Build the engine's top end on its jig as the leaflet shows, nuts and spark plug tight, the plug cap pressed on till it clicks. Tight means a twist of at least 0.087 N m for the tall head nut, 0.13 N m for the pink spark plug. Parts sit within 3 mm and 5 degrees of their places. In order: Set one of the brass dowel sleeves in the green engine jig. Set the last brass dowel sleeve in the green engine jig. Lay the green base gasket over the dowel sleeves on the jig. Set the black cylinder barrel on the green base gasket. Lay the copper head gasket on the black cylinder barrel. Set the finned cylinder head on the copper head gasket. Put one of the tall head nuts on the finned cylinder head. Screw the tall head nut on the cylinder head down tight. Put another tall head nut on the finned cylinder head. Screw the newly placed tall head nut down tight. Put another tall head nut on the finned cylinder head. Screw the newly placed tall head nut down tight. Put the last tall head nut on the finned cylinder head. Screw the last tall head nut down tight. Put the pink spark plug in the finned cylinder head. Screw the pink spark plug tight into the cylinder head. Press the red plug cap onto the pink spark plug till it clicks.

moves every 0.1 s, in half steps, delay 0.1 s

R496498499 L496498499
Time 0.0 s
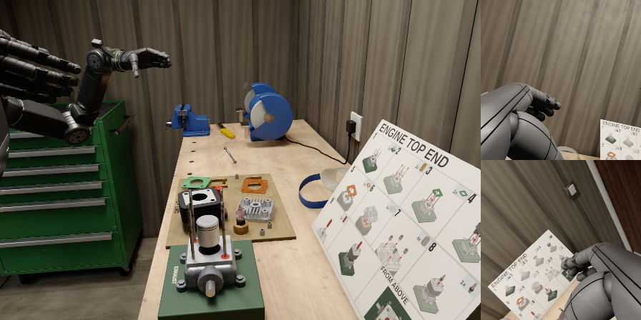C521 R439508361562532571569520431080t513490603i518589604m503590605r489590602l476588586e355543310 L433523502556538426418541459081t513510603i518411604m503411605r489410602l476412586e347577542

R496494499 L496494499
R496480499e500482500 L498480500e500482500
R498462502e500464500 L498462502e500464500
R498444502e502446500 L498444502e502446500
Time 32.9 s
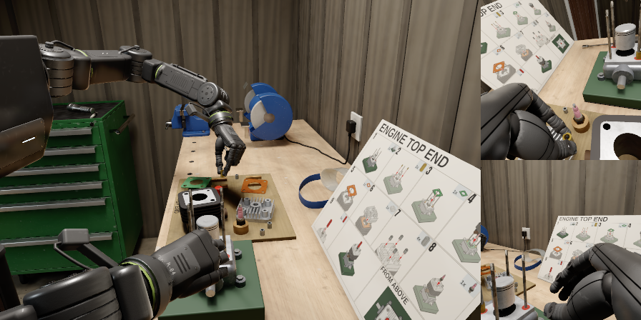C521 R480572348495563578586464535011t513527605i518551605m503551605r490552602l477553592e395555273 L484580442475593473427500568000t512470605i514453606m505462554r491465548l482465544e422523512

L506440367500536500500
L506440367500536500500
L506440367498534502500
L506440367498534500500e600486416
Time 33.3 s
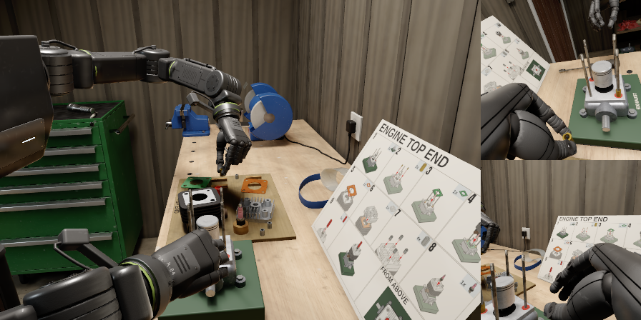C521 R480572348495563578586464535011t513527605i518551605m503551605r490552602l477553592e395555273 L486570420469593479443499582000t512470605i514453606m505462554r491465548l482465544e439523502

L504440368498534500500
L504440368500536500500
L504440368500534500500
L506446371500536500500
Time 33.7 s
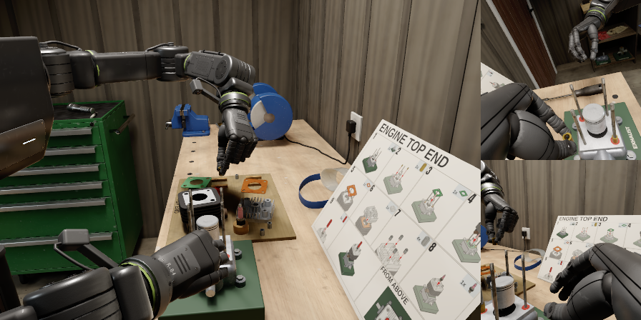C521 R480572348495563578587464535011t513527605i518551605m503551605r490552602l477553592e395556273 L487560398465593486460499592000t512470605i514453606m505462554r491465548l482465544e454520485

L503470382498538500500t503490497r500499500
L502500400498540500500e551506390
L500532437498534500500
L500548469498526498500
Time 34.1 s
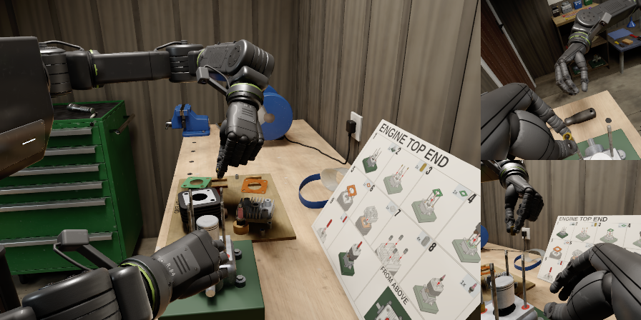C521 R480572347495563578586464535011t513527605i518551605m503551605r490552602l477553592e395555273 L488556379462592494482499598000t513470605i514453606m505462554r491464548l482465544e464520467

L499540494498516498500
hold
L497506504
hold
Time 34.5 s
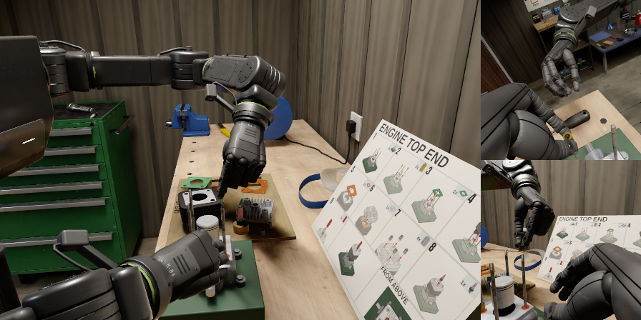C521 R480572348495563578586464535011t513527605i518551605m503551605r490552602l477553592e395555273 L488562377462593497491500600000t514470605i514453606m505462554r491464548l482465544e465523464

hold
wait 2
L497500504
hold
L497500504
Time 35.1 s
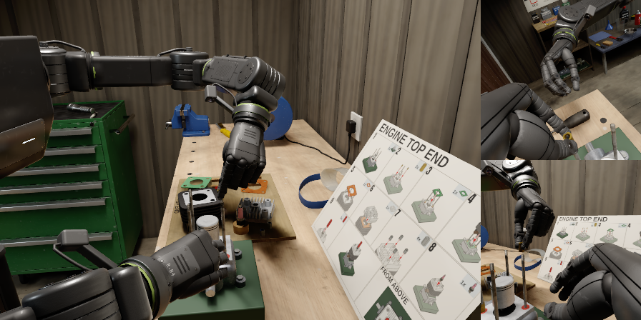C521 R480572347495563578586464535011t513527605i518551605m503551605r490552602l477553592e395556273 L488563377463593497491500600000t514470605i514453606m505462554r491464548l482465544e465523465

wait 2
L499500504498500502500
L501504504491500502500
L501508504489500502500
L499512504
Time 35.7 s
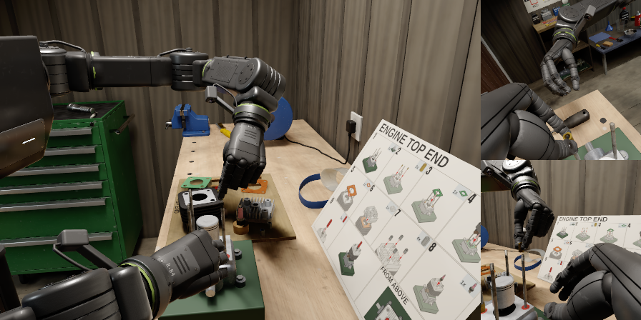C521 R480572347495562578586464535011t513527605i518551605m503551605r490552602l477553592e395556273 L488563377462592495491502600000t514470605i514453606m505462554r491464548l482465544e464525465

L499512504
L498512502
L498514502
L498516500t500490497
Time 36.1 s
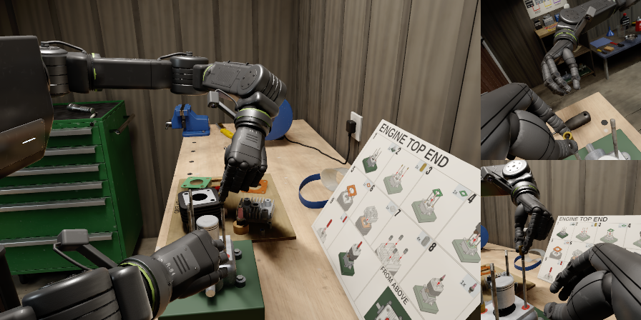C521 R480572348495563578586464535011t513527605i518551605m503551605r490552602l477553592e395555273 L489565378462592492491505599000t514470605i514453606m505462554r491464548l482465544e464526466

L498514500
hold
hold
hold
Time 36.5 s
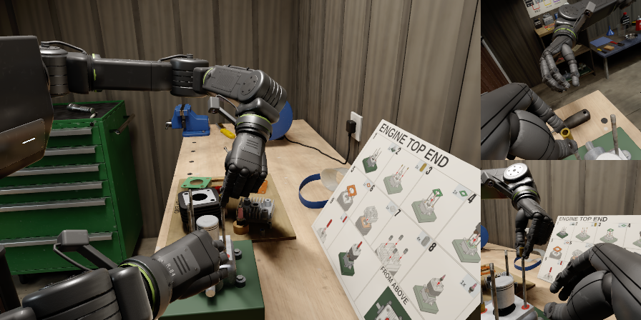C521 R480572347495562578586464535011t513527605i518551605m503551605r490552602l477553592e395556273 L489567377462592492491505599000t514470605i514453606m505462554r491464548l482465544e464527466

hold
hold
L497492504
L497486504
